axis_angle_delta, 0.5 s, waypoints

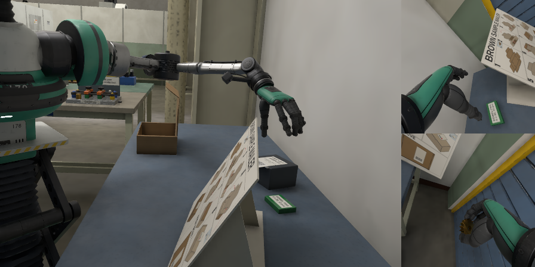R 485 -204 894, 4 -1 -100, 97 26 3, 42, tips 14 15 124, 22 68 125, 3 76 126, -13 71 122, -28 67 109. L 532 496 1019, 29 -8 -95, -87 39 -30, 96, tips 15 12 123, 21 -106 124, 4 -106 125, -13 -107 122, -28 -105 102. Base. Camera 945 -283 1232, -64 72 -26, 74 67 6

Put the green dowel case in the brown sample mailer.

right position: 0.0 0.0 0.0; gripper: 2.7; thumb: 0.0 2.2 -0.4; index: 0.0 -0.5 -0.1; middle: 0.1 -1.1 -0.4; ring: 0.0 -0.4 -0.1; little: 0.0 0.0 0.0
left position: 2.2 1.8 -17.4; rotation: 0.31 0.87 -0.38 18.2; thumb: 0.0 0.0 0.0; index: 0.0 0.0 0.0; middle: 0.0 0.0 0.0; little: 0.0 0.0 0.1
base: 0.0 0.0 0.0
